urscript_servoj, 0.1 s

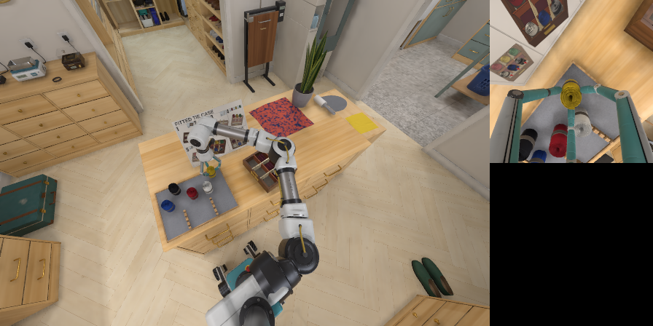R joints 102 36 -89 78 -86 95 40, 621 -144 82, 0 0 -100, -100 -5 0, 45, tips 0 -29 198, 25 13 198, -26 14 198. Torso joints 275. Camera 124 -45 924, 43 -29 -85, -56 -83 0
servoj([1.7874, 0.6333, -1.5606, 1.3692, -1.5013, 1.6645, 0.6924])
rq_move(190)
set_thumb([0.000, -0.029, 0.198])
set_index([0.025, 0.013, 0.198])
set_middle([-0.026, 0.014, 0.198])
set_torso([0.275])

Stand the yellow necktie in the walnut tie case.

servoj([1.8310, 0.6541, -1.5417, 1.3716, -1.4776, 1.7170, 0.6788])
rq_move(211)
set_thumb([0.000, -0.017, 0.195])
set_index([0.008, 0.005, 0.193])
set_middle([-0.006, 0.004, 0.193])
